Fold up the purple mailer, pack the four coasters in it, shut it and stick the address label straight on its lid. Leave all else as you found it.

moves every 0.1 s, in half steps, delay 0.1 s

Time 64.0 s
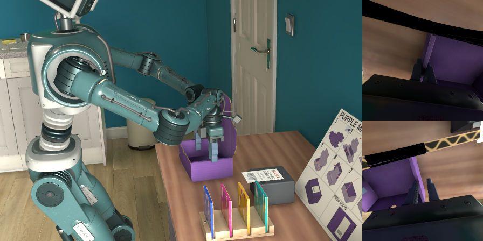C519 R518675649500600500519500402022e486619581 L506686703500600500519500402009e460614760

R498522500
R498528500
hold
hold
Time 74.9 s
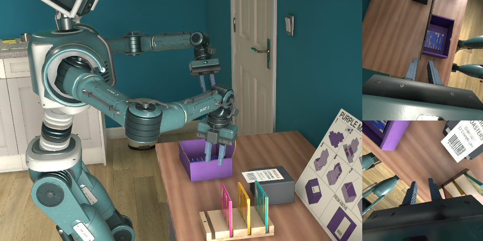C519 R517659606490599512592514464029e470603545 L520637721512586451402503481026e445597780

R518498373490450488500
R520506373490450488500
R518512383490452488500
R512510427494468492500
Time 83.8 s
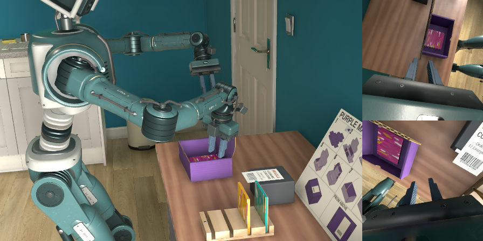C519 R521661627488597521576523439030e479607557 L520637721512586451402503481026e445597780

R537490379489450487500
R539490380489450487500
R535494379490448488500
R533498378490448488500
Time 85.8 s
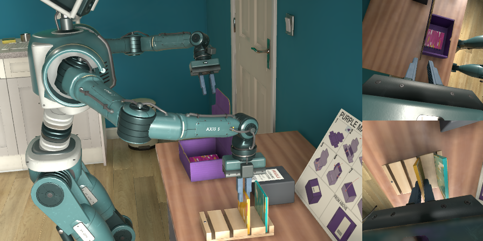C519 R535673571500600500599500512009e467603543 L520637721512586451402503481026e445597780

hold
R500490500
R500474500
R500434502
R499396506
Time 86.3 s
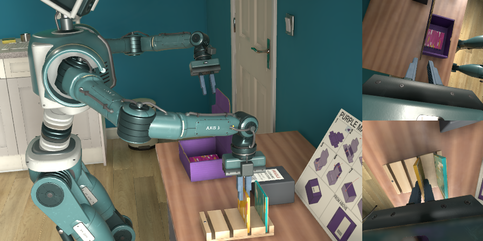C519 R535670571500600500599500512008e467602543 L520637721512586451402503481026e445597780

R496396536
R490424574
R481454604502510502500
R472472617505524505500e538498533
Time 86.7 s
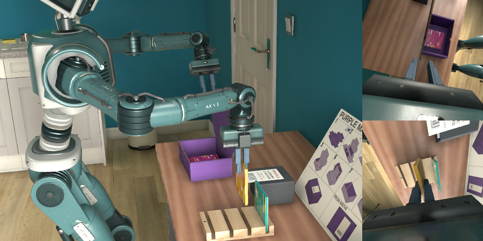C519 R534651579500600500599500512008e468597543 L520637721512586451402503481026e445597780

R462486625508540510500e535504535
R453496627511554515500e533512536
R449504626513562517500e531518538
R451504626513564517500
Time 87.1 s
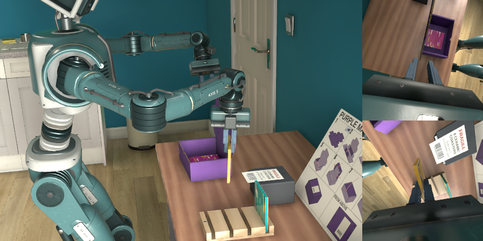C519 R528648601496600504599505491008e475598550 L520637721512586451402503481026e445597780

R457504628511564515500
R463504629511562515500
R468506632513564517500
R475504632513564517500e533520565
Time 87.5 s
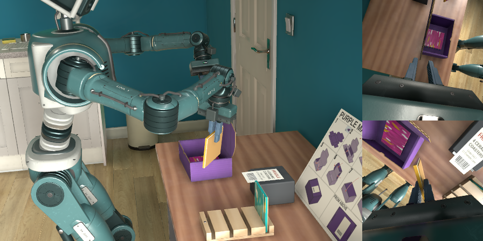C519 R517649632488598518581520445008e482603560 L520637721512586451402503481026e445597780

R481506631511564515500
R482506633511564515500
R486508634513562515500
R493510630513562515500
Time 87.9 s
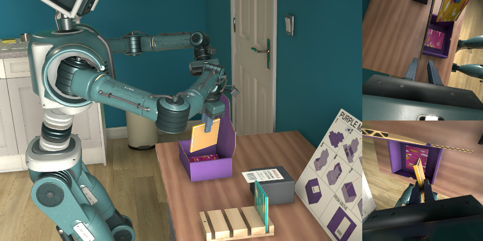C519 R513650660489594532545533417008e489608574 L520637721512586451402503481026e445597780

R498506590508542510500
R500502537503518505500
hold
hold
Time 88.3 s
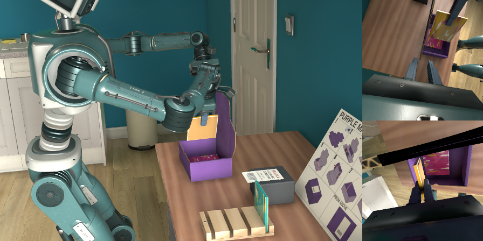C519 R512652679492591540517540410008e491612587 L520637722512586451402503481026e445597780

hold
R500500500
R499510504500500498508
R500538516
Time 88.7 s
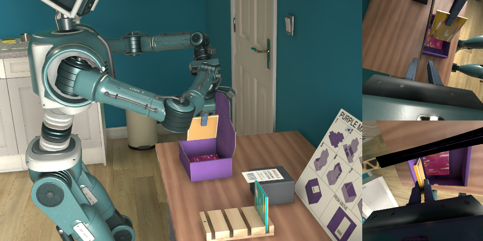C519 R512652679492591540516541410008e491612587 L520637721512586451402503481026e445597780

R500560527
R501570531e495524530
R500564527
R499548514
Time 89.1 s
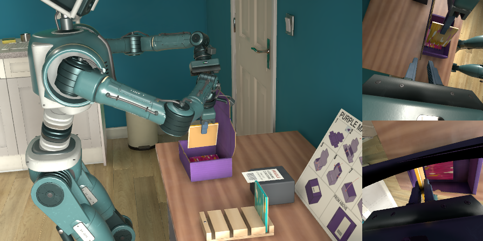C519 R512662683493591540516541410009e490617591 L520637721512586451402503481026e445597780

R500532500
R504518482
R507516471
R508518465
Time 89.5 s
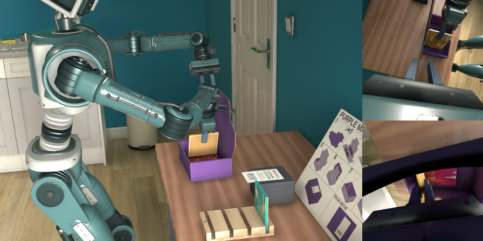C519 R512670685493591540516541410009e489620592 L520637721512586451402503481026e445597780

R507526461
R505536458496500501508
R505544460494500501508
R504550464492500500508
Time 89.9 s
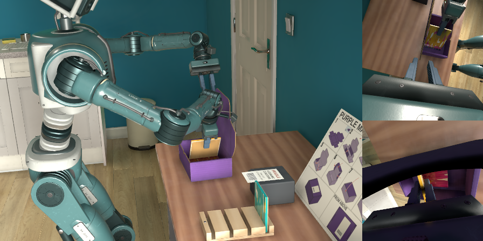C519 R514673677493590544516544412013e486622585 L520637721512586451402503481026e445597780

R503552468490500500508
R501554476488500499508
R500554480488500499508
R500552484488500499508
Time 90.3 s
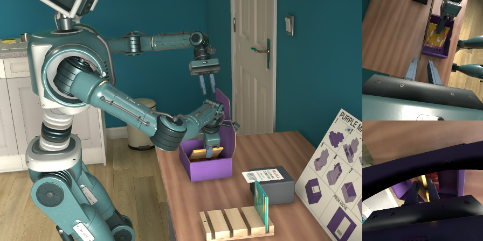C519 R515679672493589545516545412024e484624581 L520637721512586451402503481026e445597780

R499548487487500501508
R497538493487500501508
R495526495487500501508
R495518497488500499508
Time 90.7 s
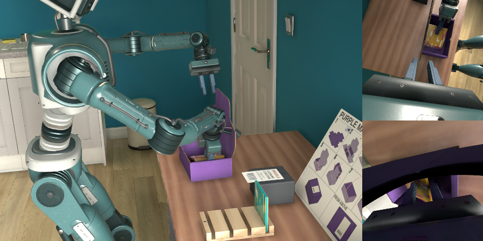C519 R515684670493589545516545412032e483626581 L520637721512586451402503481026e445597780

R496514499492500500508
R496510501494498501508
hold
hold
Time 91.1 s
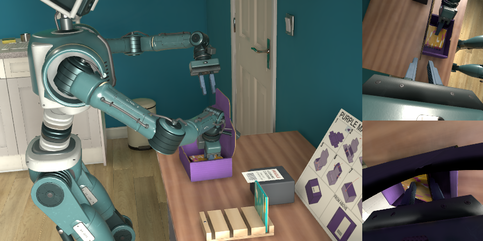C519 R515685670493590542516543411035e483626581 L520637721512586451402503481026e445597780

R498508500496500501508
R498506498496500501511
R499504496
R501494496
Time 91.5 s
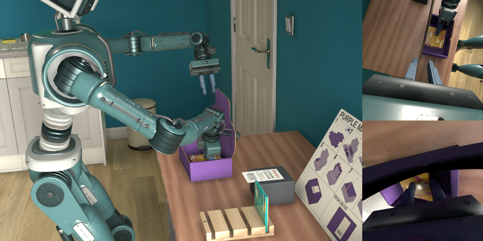C519 R515686670492591541516542411044e483626582 L520637721512586451402503481026e445597780

R501486494498500500500
R499470494
R495446493e510472482
R491426477498492498484
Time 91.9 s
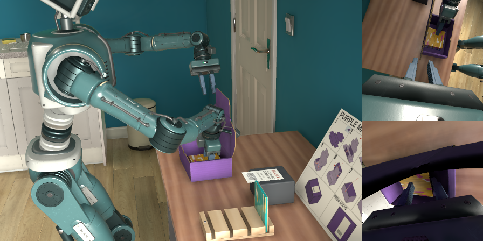C519 R515683669493591540516541410046e484624581 L520637721512586451402503481026e445597780

R489418448495474493500
R493424421492456490500
R505442397490450490500
R518462385490448490500
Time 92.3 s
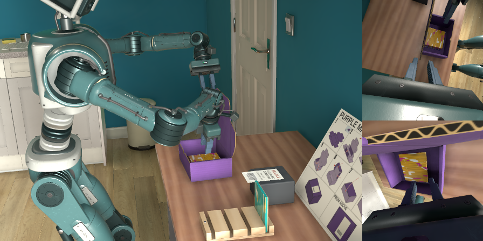C519 R513667659491593536533537413030e485615572 L520637721512586451402503481026e445597780

R531476380490448488500
R543486383490448488500
R554490385490448488500e487466464
R563492385490448488500
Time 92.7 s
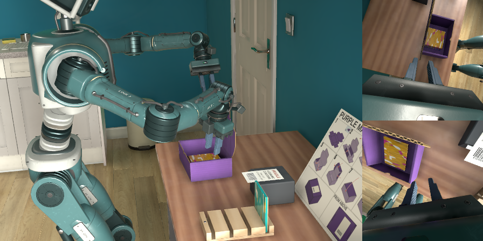C519 R518661634488596525566527430030e481608560 L520637721512586451402503481026e445597780

R566494388490450488500
R568494390490450488500
R570492391489448485500
R568494390489448485500
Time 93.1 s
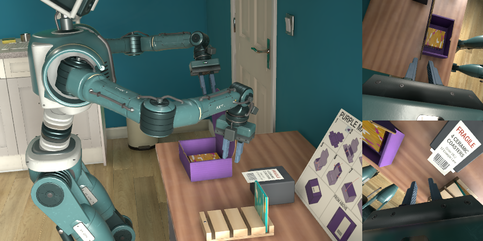C519 R532659610489598515589516457030e479603556 L520637721512586451402503481026e445597780

R560498386490448488500
R549502382490448488500
R535508379491448486500e481484473
R523510399490456488500
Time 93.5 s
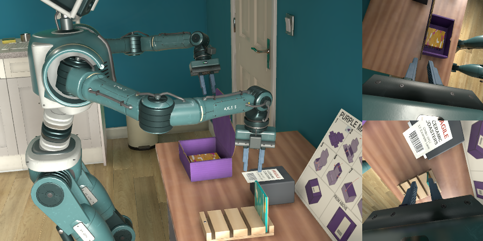C519 R544658586494600505600506492030e478601554 L520637721512586451402503481026e445597780

R509508443494476492500
R502504484
hold
hold
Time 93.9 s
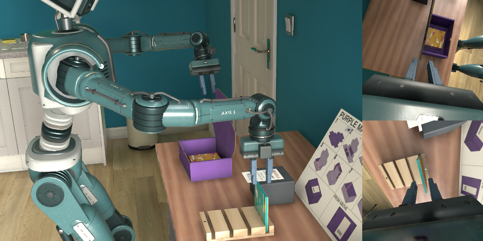C519 R547660572500600500599500512030e475599550 L520637721512586451402503481026e445597780

hold
R500524500
R500548500
R500558500
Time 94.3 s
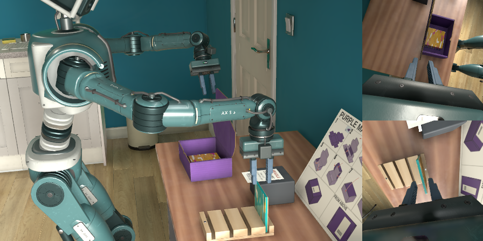C519 R547661572500600500599500512030e476600550 L520637721512586451402503481026e445597780

R500548502500500500492
R500534500
R500520500500500500470
hold
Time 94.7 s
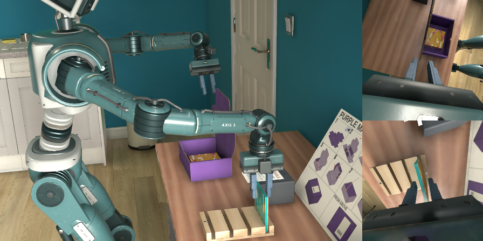C519 R547671573500600500599500512030e476604552 L520637721512586451402503481026e445597780

R500502500
hold
hold
hold
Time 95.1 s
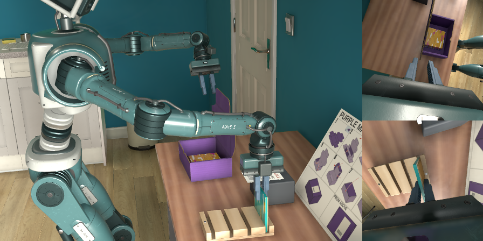C519 R547673573500600500599500512009e476604552 L520637721512586451402503481026e445597780

R500498500
R500488500
R500468500
R500424502
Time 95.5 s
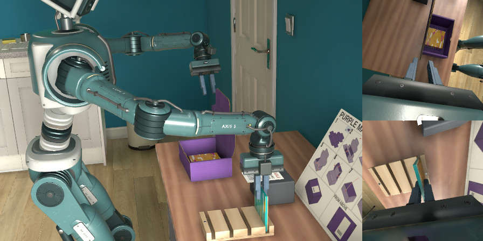C519 R547672573500600500599500512008e476604552 L520637721512586451402503481026e445597780

R499392512
R494396546e507462497
R485428585502502500500e518474512
R469458610503514505500e516492518
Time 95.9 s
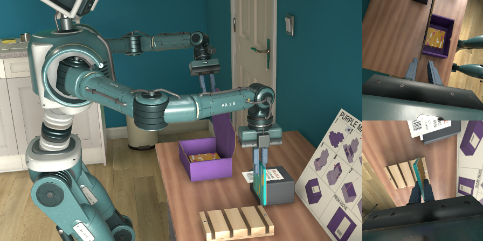C519 R546652579500600500599500512009e476597550 L520637721512586451402503481026e445597780

R451478616506530508500e514502518
R431492616508546512500e508510512
R419500613511556515500e506512510
R415504612513562517500e504516509
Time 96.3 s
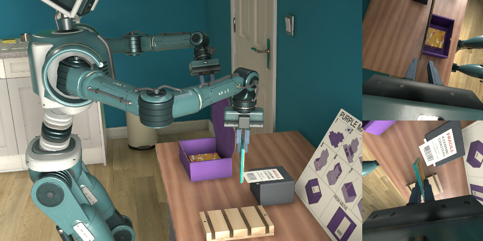C519 R535648603495600505599506487008e479597554 L520637721512586451402503481026e445597780

R417504615513562517500e507518514
R428504619513562515500e513520523
R442504622513562515500
R457504630513562517500
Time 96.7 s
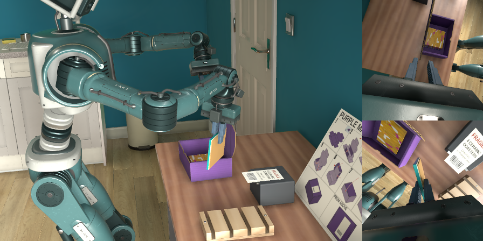C519 R519649628489598517583519447008e481600557 L520637721512586451402503481026e445597780

R468506634511564517500
R477506638511564517500
R485506638513562515500e530520576
R492508638513562515500
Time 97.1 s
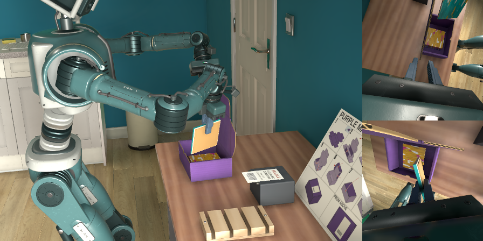C519 R513650656488594531548532419008e487606570 L520637721512586451402503481026e445597780

R496510628511558513500
R496508581506538508500
R499502531503516503500
hold
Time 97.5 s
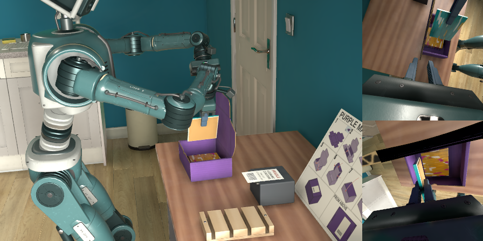C519 R512652678493592539516540410008e491610585 L520637722512586451402503481026e445597780

hold
hold
hold
R500524510500500500508
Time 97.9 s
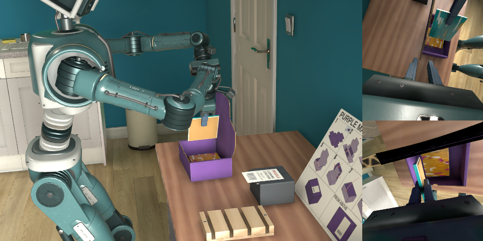C519 R512652678493591540516541410008e491610585 L520637721512586451402503481026e445597780

R501550525
R499562533
R497558530
R498546518
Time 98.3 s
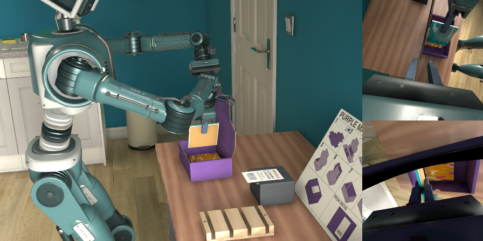C519 R512661683493591540516541410009e491614589 L520637721512586451402503481026e445597780

R501534504
R503522488
R504516474
R506516464
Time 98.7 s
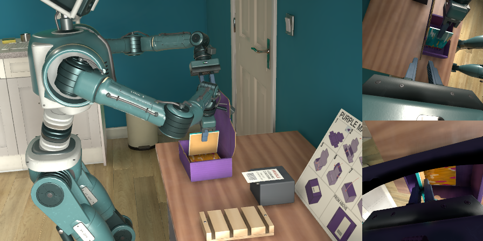C519 R512668683493591540516541410009e489618591 L520637721512586451402503481026e445597780

R507524461
R507534461498498500508e492504474
R507540461494500501508
R506548462492500500508
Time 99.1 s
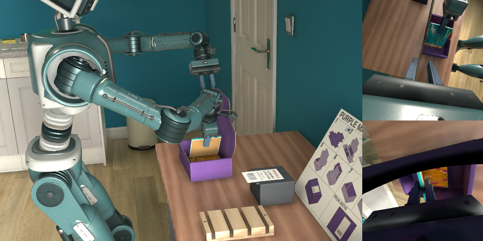C519 R514671676492590543516544412015e487619584 L520637721512586451402503481026e445597780

R505550468492500498508
R502554474490500500508
R501552478488500499508
R500550482488500499508
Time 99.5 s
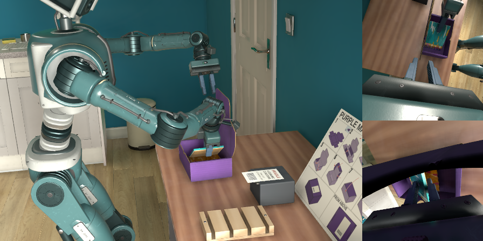C519 R515677671492589545516545412025e485621580 L520637721512586451402503481026e445597780

R498548489488500499508
R497538493487500501508
R497524495489500502508
R497516495492500500508
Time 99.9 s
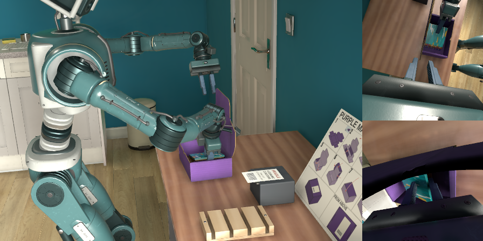C519 R515682669493590543516544412032e484623580 L520637721512586451402503481026e445597780

R496512499492500500508
hold
R498506500496498501508
hold
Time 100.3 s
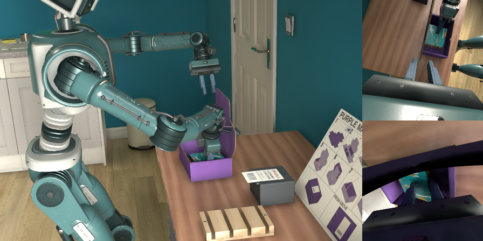C519 R515683669493591541516542411033e484623580 L520637721512586451402503481026e445597780

hold
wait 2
R499502496496500499511
R499500494
R499488496
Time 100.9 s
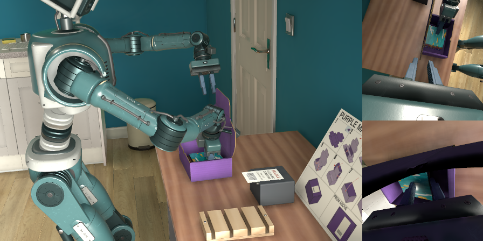C519 R515684669493591541516541410042e484623580 L520637721512586451402503481026e445597780

R499478496
R497452493
R495430487502496498500
R501424469509478486500
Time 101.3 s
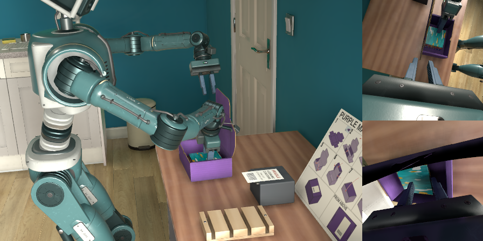C519 R514679667493591540516540410044e485621579 L520637721512586451402503481026e445597780

R509432453516456473482e487466431
R517438444522446466500
R521444441522444464500
R527452434523444462500
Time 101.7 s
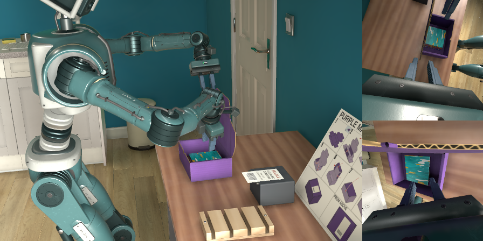C519 R516664659497588548545544423032e482615566 L520637721512586451402503481026e445597780

R532458431523442462500
R536462430522442464500
R538464431522442464500
R541466437523444462500
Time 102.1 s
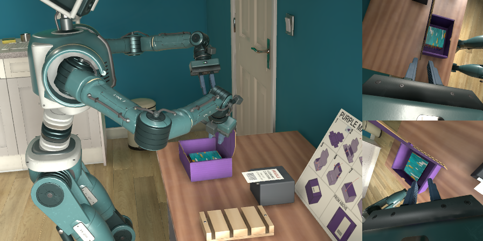C519 R522654644497580561582536456026e475612554 L520637721512586451402503481026e445597780

R546470451521444462500
R556480480521444462500
R559494509520446464500
R544514534514462474500
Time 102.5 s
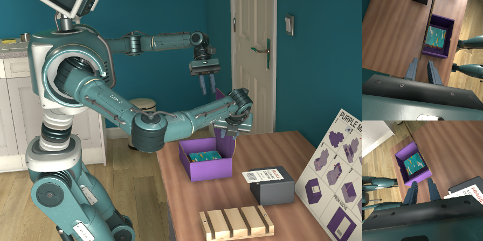C519 R532647634491571570599515498026e475612554 L520637721512586451402503481026e445597780

R521528544507480485500e526514547
R505524532e513506523
R502512511500498498500
R500502500
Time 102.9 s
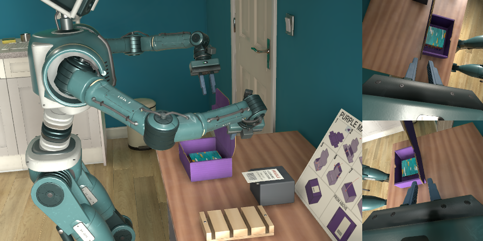C519 R538651641486567573598502518026e480615564 L520637721512586451402503481026e445597780

hold
R500502502 L502504498
R497514514 L512532484501502504500
R494526527500500500494 L520562468500502508494
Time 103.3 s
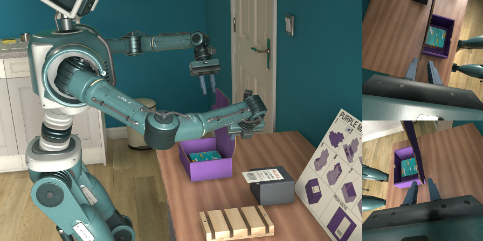C519 R538652641486567573598501518026e481615564 L520637721512586451402503481026e445597780

R492532535 L519574461498502508500
R493530533500500500474 L510566465499500504478
R496518520 L502538480500500500500
L500514492
